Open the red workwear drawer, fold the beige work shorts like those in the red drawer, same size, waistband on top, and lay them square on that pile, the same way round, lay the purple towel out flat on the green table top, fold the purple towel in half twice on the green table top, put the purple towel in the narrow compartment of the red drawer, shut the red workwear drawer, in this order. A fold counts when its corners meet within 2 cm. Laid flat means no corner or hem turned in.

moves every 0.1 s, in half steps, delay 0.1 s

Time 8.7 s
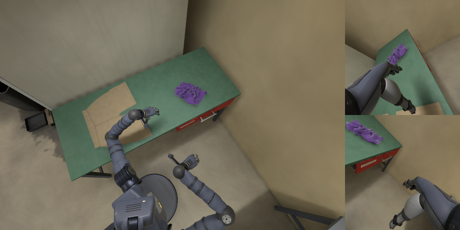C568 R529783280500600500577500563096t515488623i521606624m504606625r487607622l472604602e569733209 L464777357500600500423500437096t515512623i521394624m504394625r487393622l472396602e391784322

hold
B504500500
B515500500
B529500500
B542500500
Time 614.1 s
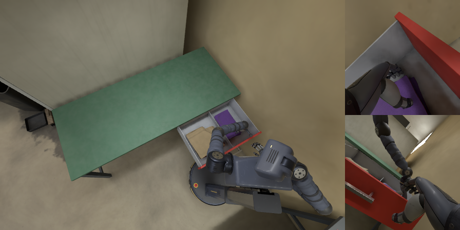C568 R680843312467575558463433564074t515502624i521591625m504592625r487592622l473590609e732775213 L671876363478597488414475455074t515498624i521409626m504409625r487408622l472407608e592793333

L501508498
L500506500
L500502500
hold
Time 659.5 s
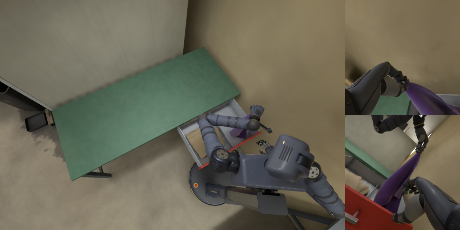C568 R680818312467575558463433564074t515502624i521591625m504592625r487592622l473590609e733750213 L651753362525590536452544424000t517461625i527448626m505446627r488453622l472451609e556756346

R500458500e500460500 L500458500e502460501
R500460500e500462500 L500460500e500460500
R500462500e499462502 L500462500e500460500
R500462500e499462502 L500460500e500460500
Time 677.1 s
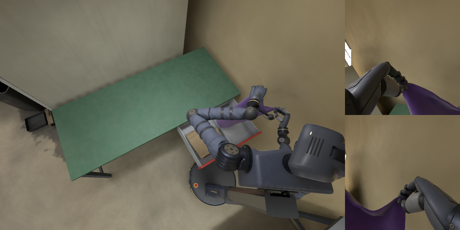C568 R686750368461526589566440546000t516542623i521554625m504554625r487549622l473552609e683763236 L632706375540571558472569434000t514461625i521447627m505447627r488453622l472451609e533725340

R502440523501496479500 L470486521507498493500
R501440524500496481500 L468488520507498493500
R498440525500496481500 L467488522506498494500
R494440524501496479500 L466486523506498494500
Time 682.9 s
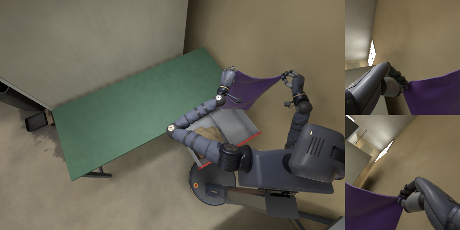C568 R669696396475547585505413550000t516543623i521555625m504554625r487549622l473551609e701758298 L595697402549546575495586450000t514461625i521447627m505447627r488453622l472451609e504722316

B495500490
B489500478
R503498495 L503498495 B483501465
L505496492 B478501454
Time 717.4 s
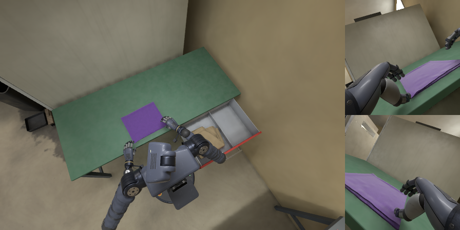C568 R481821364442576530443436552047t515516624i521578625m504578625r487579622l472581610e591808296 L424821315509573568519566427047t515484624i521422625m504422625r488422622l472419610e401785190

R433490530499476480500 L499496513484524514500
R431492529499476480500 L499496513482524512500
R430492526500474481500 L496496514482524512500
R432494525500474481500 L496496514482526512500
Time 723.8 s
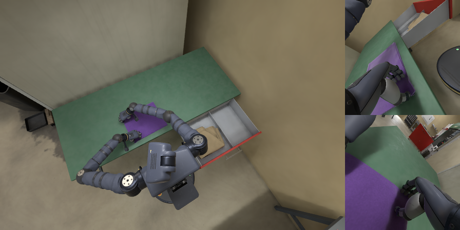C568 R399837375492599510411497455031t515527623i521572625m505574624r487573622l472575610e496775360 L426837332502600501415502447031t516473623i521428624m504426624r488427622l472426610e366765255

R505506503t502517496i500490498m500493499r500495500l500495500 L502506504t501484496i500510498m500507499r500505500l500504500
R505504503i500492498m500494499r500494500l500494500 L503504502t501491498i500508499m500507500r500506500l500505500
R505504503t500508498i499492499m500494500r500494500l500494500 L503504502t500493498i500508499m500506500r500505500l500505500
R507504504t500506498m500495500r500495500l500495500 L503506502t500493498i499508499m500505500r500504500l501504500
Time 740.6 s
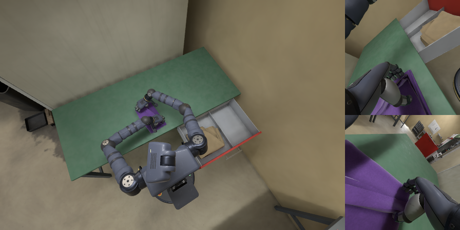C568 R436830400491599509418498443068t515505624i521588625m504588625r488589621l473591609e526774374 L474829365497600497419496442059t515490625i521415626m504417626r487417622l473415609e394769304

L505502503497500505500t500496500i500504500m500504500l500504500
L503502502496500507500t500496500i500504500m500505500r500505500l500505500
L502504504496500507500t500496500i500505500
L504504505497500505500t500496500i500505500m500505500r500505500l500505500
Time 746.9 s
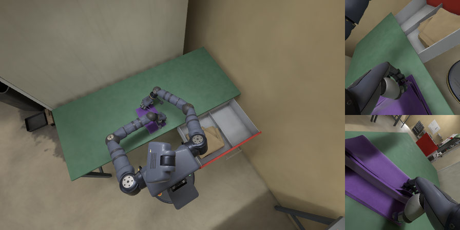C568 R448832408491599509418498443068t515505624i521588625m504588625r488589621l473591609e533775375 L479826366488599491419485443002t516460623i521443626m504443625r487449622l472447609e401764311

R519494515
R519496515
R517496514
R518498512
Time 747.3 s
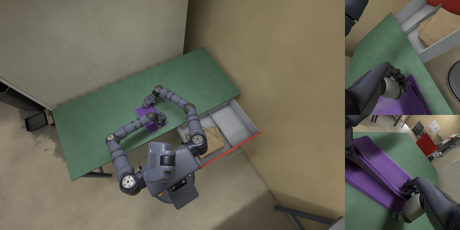C568 R452831411491599509418498443068t515505624i521588625m504588625r488589621l473591609e535775376 L479826366488599491419485443002t516460623i521443626m504443625r487449622l472447609e401764311

R520498513
R520498513
R519498515
R517496514
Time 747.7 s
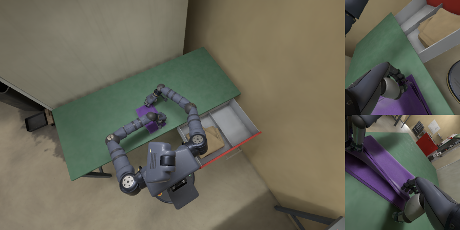C568 R456830414491599509418498443068t515505624i521588625m504588625r488589621l473591609e537774376 L479826366488599491419485443002t516460623i521443626m504443625r487449622l472447609e401764311

R518490512
R517484511
R513482509
R510480507
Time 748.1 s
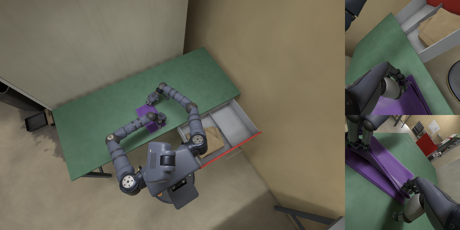C568 R460828416491599509418498443068t515505624i521588625m504588625r488589621l473591609e539773377 L479826366488599491419485443002t516460623i521443626m504443625r487449622l472447609e401764311

R508480505
R507478504
R505480503e506486506
R503484502e506486506
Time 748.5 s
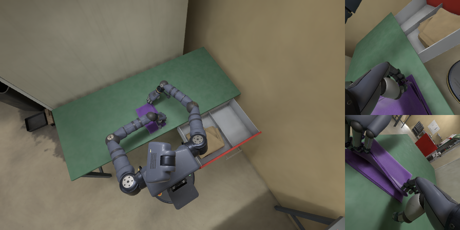C568 R461824417491599509418498443068t515505624i521588625m504588625r488589621l473591609e541771378 L479826366488599491419485443002t516460623i521443626m504443625r487449622l472447609e401764311

R502490501
R500494500
hold
hold
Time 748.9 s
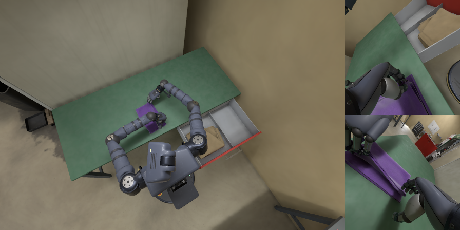C568 R462822418491599509418498443068t515505624i521588625m504588625r488589621l473591609e541769378 L479826366488599491419485443002t516460623i521443626m504443625r487449622l472447609e401764311

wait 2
L503500499
L504502500
L506502502
L506504502
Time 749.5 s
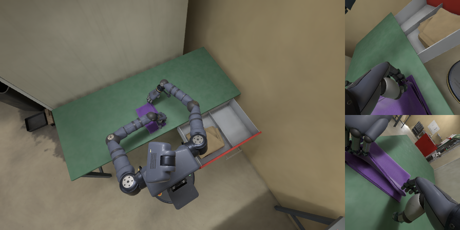C568 R462822418491599509418498443068t515505624i521588625m504588625r488589621l473591609e541769378 L480826367488599491419485443002t516460623i521443626m504443625r487449622l472447609e402764311

L508504503
L508506503501500498500
L508506503
L505508503
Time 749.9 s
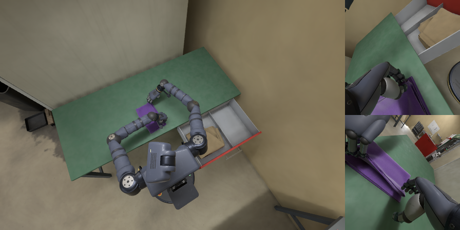C568 R462822418491599509418498443068t515505624i521588625m504588625r488589621l473591609e541769378 L481827367489599491419486443002t516460623i521443626m504443625r487449622l472447609e403765312

L505508503
L503508502501500498500
L504508500
L504510500503498499500
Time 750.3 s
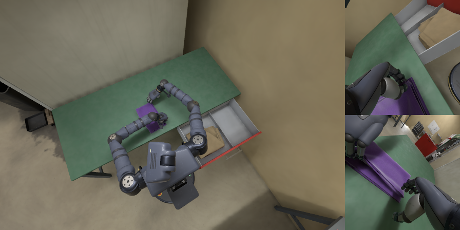C568 R462822418491599509418498443068t515505624i521588625m504588625r488589621l473591609e541769378 L482829368490599492419487443002t516460623i521443626m504443625r487449622l472447609e404766312

L504510500
L503510499501500498500
L502510501
L500508500501500498500
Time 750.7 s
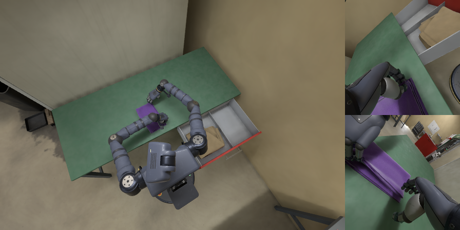C568 R462822418491599509418498443068t515505624i521588625m504588625r488589621l473591609e541769378 L483831368490599493419488442002t516460623i521443626m504443625r487449622l472447609e405768312

L500506500
L500504500501500498500
hold
hold
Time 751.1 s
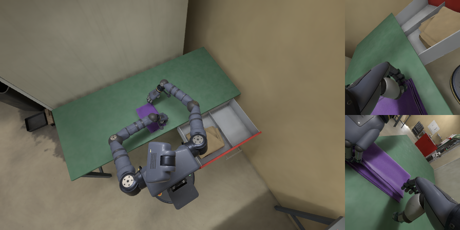C568 R462822418491599509418498443068t515505624i521588625m504588625r488589621l473591609e541769378 L483832368491599493419489442002t516460623i521443626m504443625r487449622l472447609e405769311

hold
L502500501t502482493
L503498502t501489496i500509497m501504498r500497500l500497500
L502496504t500502500i500500499m501497500r500491500l500494500
L502496504t499507501i500497499m500496500l500493500
L502496504t499513502i500491500m500491500r501491499l500490500
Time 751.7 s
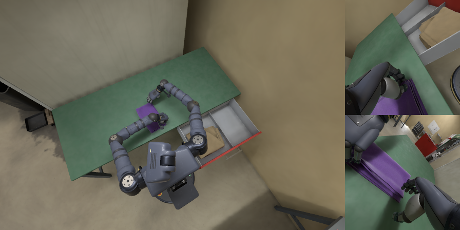C568 R462822418491599509418498443068t515505624i521588625m504588625r488589621l473591609e541769378 L484832369491599493419489442005t516461623i521441626m504441625r487443622l472443609e405769312

L505494503t499510502i500494500m500496500r500495500l500493500
L505494503t500510500i500492500m500493500r500491500l500491500
L502492504t500502500i500498500m500498500r500495500l500495500
L501492506t500505500i500494500m500493500r500492500l500492500
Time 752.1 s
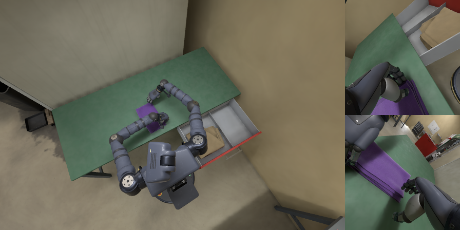C568 R462822418491599509418498443068t515505624i521588625m504588625r488589621l473591609e541769378 L484831370491599493419489442026t515474625i521433625m504433625r488433622l472432609e406768312

L501490506t500502500i500497500m500497500r500497500l500496500
L502488504t500507500i500493500m500493500r500493500l500493500
L500486504t500503500i500498500m500498500r500498500l500497500
L500484504t500507500i500494500m500494500r500494500l500494500
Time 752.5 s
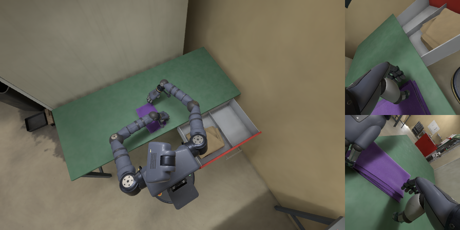C568 R462822418491599509418498443068t515505624i521588625m504588625r488589621l473591609e541769378 L485829371491599493419489442037t515479625i521427625m504427625r488427622l472425609e406767313

L497482505t500503500i500498500m500497500r500497500l500497500
L495480504t500506500i500494500m500494500r500494500l500494500
L492480502t500503500i500498500m500497500r500497500l500497500
L492480502t501505500i500495500m500495500r500495500l500495500
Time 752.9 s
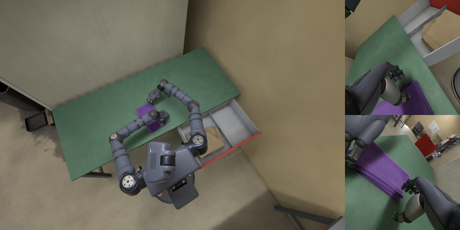C568 R462822418491599509418498443068t515505624i521588625m504588625r488589621l473591609e541769378 L484825372491599493419489442048t514484625i521422625m504422626r488421622l472419609e406765313

L490480501t501503500i500497500m500497500r500497500l500498500
L493484500t500504500i500496500m500496500r500496500l500497500
L494490498
hold
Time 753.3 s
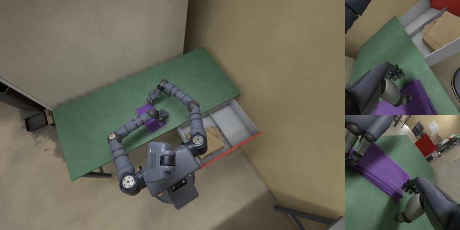C568 R462822418491599509418498443068t515505624i521588625m504588625r488589621l473591609e541769378 L482821372491599493419489442056t515489625i521418625m504417625r487417622l472415609e404763313

hold
hold
B497500500
B487500500
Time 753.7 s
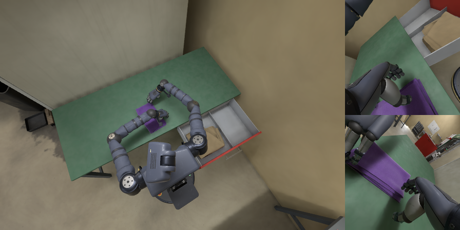C568 R462822418491599509418498443068t515505624i521588625m504588625r488589621l473591609e542769378 L482821372491599493419489442058t515490625i521417625m504416625r487416622l472414609e404763313

B472500500
B458500500
B448500501
B442500501
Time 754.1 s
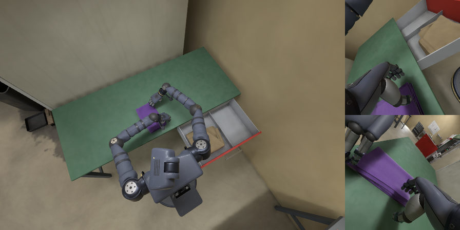C568 R469822404491599508418498443068t515505624i521588625m504588625r488589621l473591609e550769364 L490821358492599493419489442058t515490625i521417625m504416625r487416622l472414609e412763299

B439500501
B441500501
B447500501
B457500500
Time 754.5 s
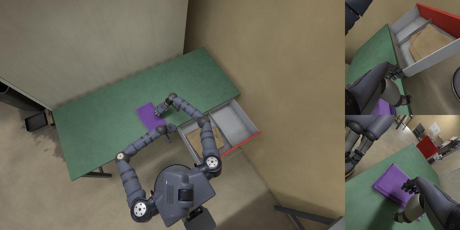C568 R482822382491599509418498443068t515505624i521588625m504588625r488589621l473591609e562769342 L502821336491599493419489442058t515490625i521417625m504416625r487416622l472414609e424763277

L499500502 B469500500
B483500500
hold
hold
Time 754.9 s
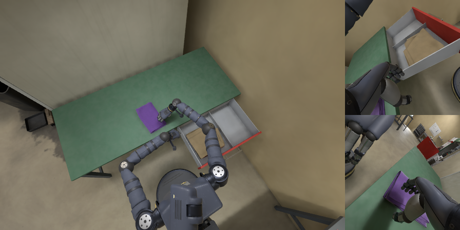C568 R486821374491599509418498443068t515505624i521588625m504588625r488589621l473591609e566769335 L507820328491599494419489442058t515490625i521417625m504416625r487416622l472414609e429763269

hold
hold
hold
hold
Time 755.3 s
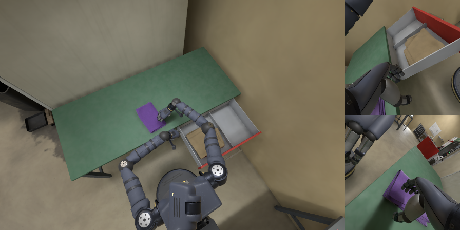C568 R486822374491599509418498443068t515505624i521588625m504588625r488589621l473591609e566769335 L507821329491599493419489442058t515490625i521417625m504416625r487416622l472414609e429763269

hold
hold
R500500500500502500500 L496500500500498500500
R501498498499506502500 L491498499501494498500
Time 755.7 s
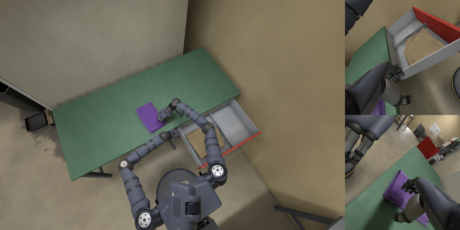C568 R486822375491599509418498443068t515505624i521588625m504588625r488589621l473591609e566770335 L506821329491599493420489442058t515490625i521417625m504416625r487416622l472414609e429763269

R501498498497510501500 L481498500502488497500
R500500500494514501500t500501500l500499500 L472500499500482496500
R500502500492518502500 L460502500502476494500
R500502500492524502500t500502500i500499500r500499500l500499500 L454502501503472492500
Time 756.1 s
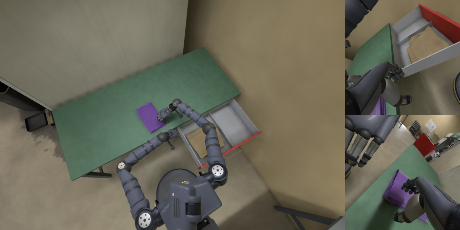C568 R486822374491599506413495452068t515505624i521588625m504588625r488589621l473590609e568771335 L501821329496600493427492432058t515490625i521417625m504416625r487416622l472414609e423764265

R501500498492526502500t500501500m500499500 L452502500502470489500
R501498498491526503500 L452502500502470489500
R503500499491526503500 L453502503503470492500
R501500498493526503500t500501500i500499500r500499500 L456502505503468492500
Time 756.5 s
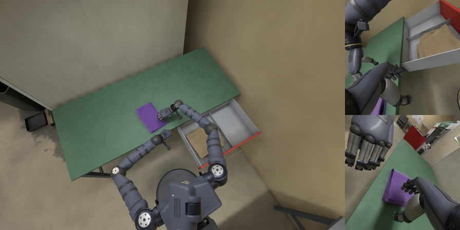C568 R486822374490599501405491470066t515506624i521587625m504588625r488588621l473590609e573772334 L491821329504600495444498417058t515490625i521417625m504416625r487416622l472414609e416767258

R501502498493526503500m500499500 L458502506503468492500
R501502498491526503500r500499500l500499500 L459504504503470492500
R501502498491526503500i500499500m500499500 L461504506501470491500e481510474
R501502498491526503500t500501500r500499500 L464504508501468491500e485510476
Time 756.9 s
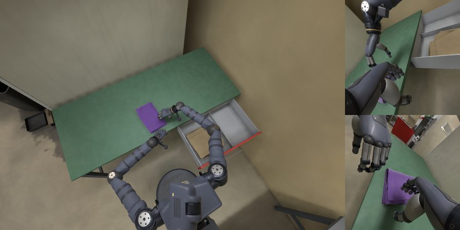C568 R486822374488599497401487490065t515507624i521587625m504587625r488587621l473589609e578774333 L482822331511599499465503406058t515490625i521417625m504416625r487416622l472414609e411770252

R501502498492526502500m500499500 L466504509503468492500e488514478
R503500499492526502500i500499500r500499500l500499500 L469504511503470492500
R502502497491526503500t500501500m500499500e523496498 L468504513503472492500
R500504496491528503500 L472504513503472492500
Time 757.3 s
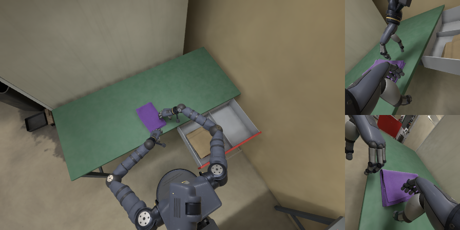C568 R487823373485599493402485510063t515508624i521586625m504586625r488586621l473588609e583774332 L475823333517598503487506401058t515490625i521417625m504416625r487416622l472414609e409773248

R499502497491530503500 L474504514503474492500
R500504496491530503500t500502500i500499500r500499500 L474506514502476494500
R500504496489530502500t500501500m500499500 L473506516502476494500
R497506493489530502500t500501500 L474508514502476494500
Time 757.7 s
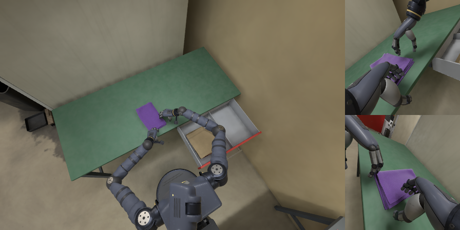C568 R486823372481598489407485533061t515509624i521585625m504585625r488585621l473587609e587774331 L470824337522597508506507400058t515490625i521417625m504416625r487416622l472414609e409776245

R495506492491530503500 L475506517503476492500
R495506492491530503500l500499500 L475506517503476492500
R495506492491530503500 L477506516503476495500
R494508491489532502500i500499500m500499500r500499500 L477508516503476495500
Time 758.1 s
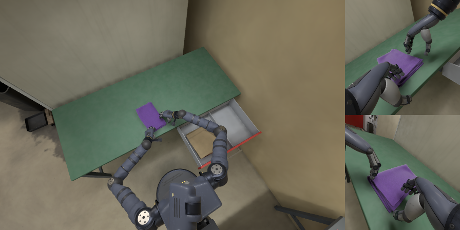C568 R485825371476596487417486554060t515509624i521585625m504585625r488585621l473587609e589774330 L465825341525596514524508403058t515490625i521417625m504416625r487416622l472414609e411780244

R495510490489532502500 L479508517502476494500
R495508490489530502500t500501500 L480508520502474494500e511510505
R493510488489530502500 L483510520502474494500
R492508490491530503500 L483508520502476494500
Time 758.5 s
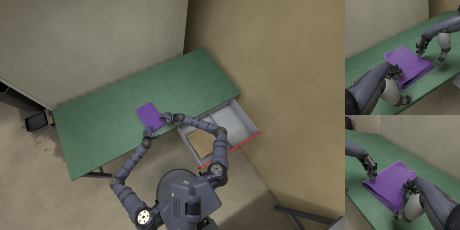C568 R484827369471595486432490573059t515510624i521584625m504584625r488585621l473586609e589777328 L460827345526594520542508410058t515490625i521417625m504416625r487416622l472414609e413783245

R494508491491526503500 L486506517502480494500
R495506492493520503500 L489506514502484497500
R498504496496514502500 L493506510502490497500
R498502496497508501500 L496502507501494498500
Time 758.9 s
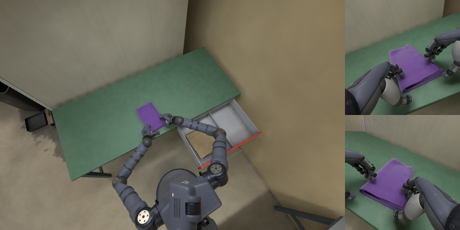C568 R483828367466593486444492583059t515510624i521584625m504584625r488585621l473586609e589781327 L458828348527593524553507416058t515490625i521417625m504416625r487416622l472414609e416785246

hold
hold
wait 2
R498502499 L502502501i500499500l500499500
R498504496 L502504501
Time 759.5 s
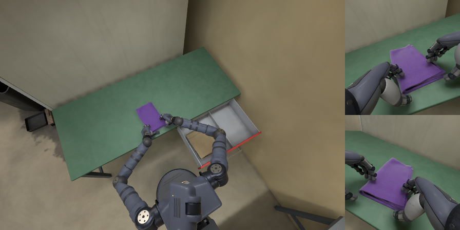C568 R482828367466593486446493584059t515510624i521584625m504584625r488585621l473586609e588781327 L458828349527593525554507416058t515490625i521417625m504416625r487416622l472414609e416785246

R499506494t500499500i500501500 L502506501t500501500m500499500r500499500
R498508492500502500500 L502508501
R498510492m500501500r500501500l500501500 L502510501t500501500i500499500r500499500l501499500
R499512494 L500512500
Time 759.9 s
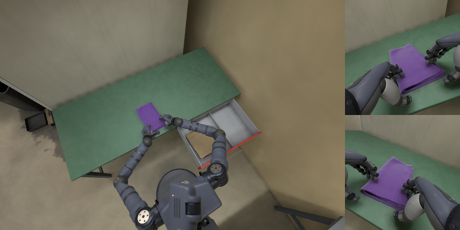C568 R482830365466593486446493584060t515509624i521585625m504584625r488585621l473587609e588782326 L458830349527593525554507416060t515491625i521416625m504416625r487415622l472413609e417786246

R499512497e497500501 L500514500
R499514497e497500501 L501514498500502500500
R500514500 L501514498
R500512500 L500512500
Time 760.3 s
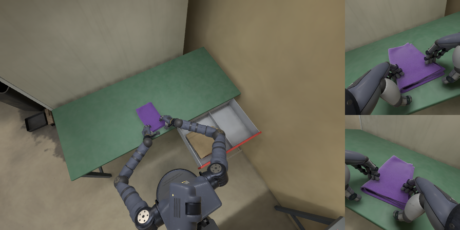C568 R482833365466593486446493584060t515509624i521585625m504585625r488585621l473587609e588783326 L458833349527593525553507416060t515491625i521415625m504416625r487415622l473412609e417787246

R500508500 L500508500
R500508500 L500506500
L500506500
L500506500
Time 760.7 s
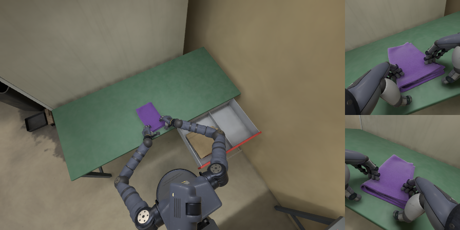C568 R482834365466593486446493584060t515509624i521585625m504585625r488585621l473587609e588783325 L458834349527593525553507416060t515491625i521415625m504415625r488414621l473412609e418787246

Rr499500500
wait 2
R501502498
R502502497t500499500i500501500m500501500r500501501 L499502497t500501500m500499500
R503502495 L502502494
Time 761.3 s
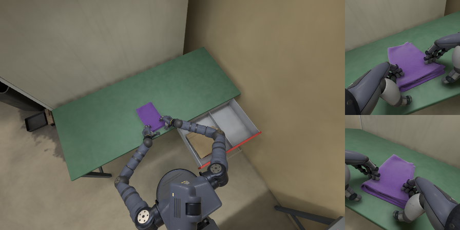C568 R482834365466593486446493584061t515509624i521585625m504585625r487586621l473587609e588783325 L458834349527593525553507416061t515491625i521415625m504415625r488414621l473412609e418788246

R503502492500502500500i500501500m500501500r500501500l500500501 L503502492t500501500i500499500r500499500l500499500
R505502489t500499500 L505502492500500500500
R508502488i500501500r500501500l500501500 L508502488t500501500i500498500m499500500r500498500
R509502487500500500500t500499500 L509502487500500500500
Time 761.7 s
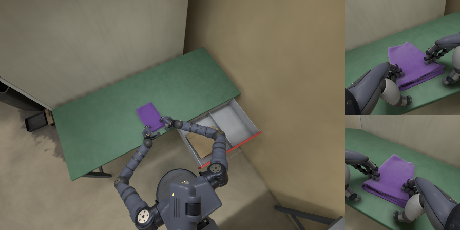C568 R483834363466593487447492585063t515508624i521586625m504588625r487588622l473588610e590784324 L459834347526593525553508416063t515492625i521415625m505413625r487414621l473411609e418788244

R507502485t500498500i500501500m499500501 L506502487t500502500r500498500l500499500
R507502485l500501500 L508502488502502501500r500498500
R507502485500502500500i500501500l500501500 L508502488i500499500r500498500e494498494
R509502487502502501500 L508502488r500499500
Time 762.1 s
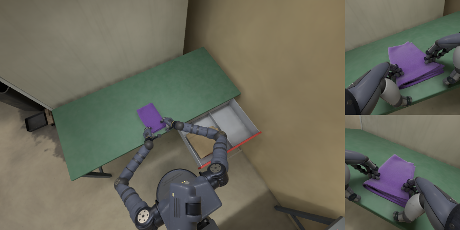C568 R484834360466593487447492585066t515507624i521587625m504589626r487589622l472590609e592785323 L461835345526593526552509415066t515493625i521413625m504411625r487412622l473411609e417789243

R509502487t500499500i500501500r500500499l500501500 L505500489t500501500m499501500r500499500l500498499
R509502487i500501500m500498499 L506502487r500499500
R507502485t500499500i500501500m500499499r500501500 L508502488500502500500t500501500i500499500
R507502485500502500500i500501500 L508502488m500501500
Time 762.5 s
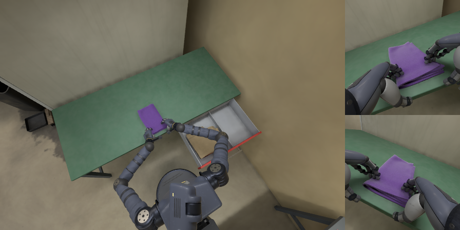C568 R486834357465593489448491585067t515506624i521588625m504589625r487589621l472590609e594785322 L462835342526593526552509415067t515494625i521413625m504411625r487411622l473412610e416790241

R509502487t500499500i500501500l500502499 L508502488t500502500i499498500r500498500l499496499
R509502487i500501500 L508502488502500501500m500501500
R508502488500500500500t500499500i500501500r501501500 L508500488i500499500m500501500l499496499
R505502489 L507500490
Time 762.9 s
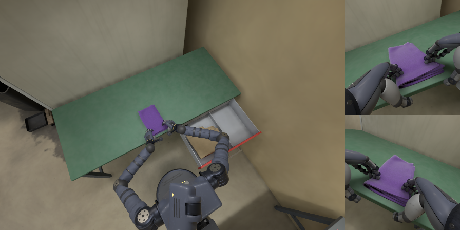C568 R488835355465593489449490585069t515505624i521589625m504590625r487590622l473588609e597786320 L464835340525593527551510415070t515496625i521411625m504410625r487410622l473409609e416791240

R504502491 L504502493m500501500
R504502493 L502502494
hold
Rr499500500
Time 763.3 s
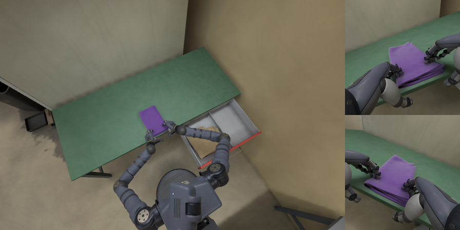C568 R489835353465593490449490585070t515505624i521589625m504590625r488591622l473588609e598786320 L465835338525593527551510415070t515496625i521411626m504410625r487410622l472408608e416791239

hold
Rm499498501
Rr500499500 Lm499501500
R501502498500502500500t500499500i500501500l499504499
R501502498502502501500 L501502498502502501500
R502504497503500502500r500501500 L502502497503502502500t500501500i500499500m499500500l500499500
